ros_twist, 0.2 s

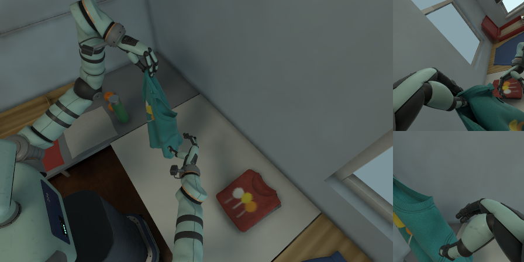R 550 -14 354, -19 96 -22, 98 19 0, 57, tips 13 4 104, 17 74 105, 3 74 105. L 553 122 563, 13 -24 -96, -71 66 -26, 0, tips 11 -35 105, 17 -44 106, 3 -44 106. Base. Camera 417 -377 980, 28 49 -83, 84 -54 -3

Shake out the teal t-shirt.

right_twist: {linear: {x: 0.002, y: -0.006, z: -0.033}, angular: {x: 0.01, y: 0.00, z: 0.12}}
right_gripper: {position: 0.057}
right_thumb: {thumb_x: 0.000, thumb_y: 0.000, thumb_z: 0.000}
right_index: {index_x: 0.000, index_y: 0.000, index_z: 0.000}
right_middle: {middle_x: 0.000, middle_y: 0.000, middle_z: 0.000}
left_twist: {linear: {x: 0.003, y: -0.001, z: 0.000}, angular: {x: 0.00, y: 0.01, z: -0.51}}
left_gripper: {position: 0.000}
left_thumb: {thumb_x: 0.000, thumb_y: 0.000, thumb_z: 0.000}
left_index: {index_x: 0.000, index_y: 0.000, index_z: 0.000}
left_middle: {middle_x: 0.000, middle_y: 0.000, middle_z: 0.000}
cmd_vel: {linear: {x: 0.000, y: 0.000}, angular: {z: 0.00}}
